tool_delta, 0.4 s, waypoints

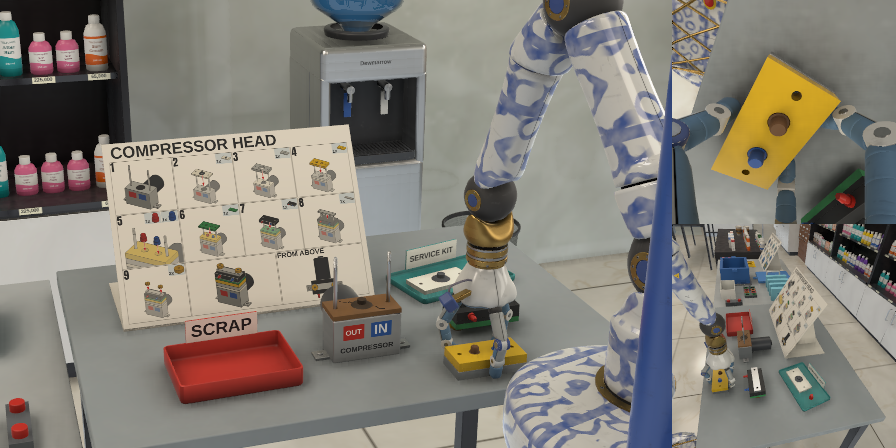R 222 781 1495, 0 100 1, -30 -1 95, 67, tips 0 -50 147, 31 21 147, -31 21 146. Base. Camera 797, 0 36 93, 100 -1 0

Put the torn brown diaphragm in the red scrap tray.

R500500500500500500507t500500500i508503500m492503500 B500500500
